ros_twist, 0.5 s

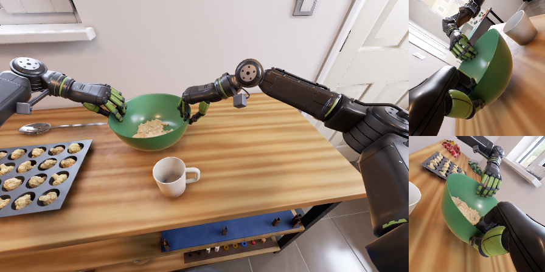R 524 -27 113, 9 32 -94, 24 91 33, 0, tips 15 40 123, 21 51 126, 4 53 125, -12 55 121, -28 63 109. L 582 198 109, 16 -38 -91, 25 91 -33, 0, tips 17 -42 124, 25 -54 126, 4 -54 125, -13 -59 121, -28 -63 109. Base. Head -9 43. Camera 106 -11 435, 72 -11 -68, -15 -99 0

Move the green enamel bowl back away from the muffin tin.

right_twist: {linear: {x: -0.022, y: -0.177, z: 0.000}, angular: {x: 0.00, y: 0.00, z: 0.00}}
right_gripper: {position: 0.000}
right_thumb: {thumb_x: 0.000, thumb_y: 0.000, thumb_z: 0.000}
right_index: {index_x: 0.000, index_y: 0.000, index_z: 0.000}
right_middle: {middle_x: 0.000, middle_y: 0.000, middle_z: 0.000}
right_ring: {ring_x: 0.000, ring_y: 0.000, ring_z: 0.000}
right_little: {little_x: 0.000, little_y: 0.000, little_z: 0.000}
left_twist: {linear: {x: -0.020, y: -0.178, z: 0.002}, angular: {x: 0.00, y: 0.00, z: 0.00}}
left_gripper: {position: 0.000}
left_thumb: {thumb_x: -0.004, thumb_y: -0.001, thumb_z: -0.001}
left_index: {index_x: 0.000, index_y: 0.000, index_z: 0.000}
left_middle: {middle_x: 0.000, middle_y: 0.000, middle_z: 0.000}
left_ring: {ring_x: 0.001, ring_y: 0.002, ring_z: 0.000}
left_little: {little_x: 0.002, little_y: 0.002, little_z: 0.000}
cmd_vel: {linear: {x: 0.000, y: 0.000}, angular: {z: 0.000}}
head: {pan: 0.00, tilt: 0.00}
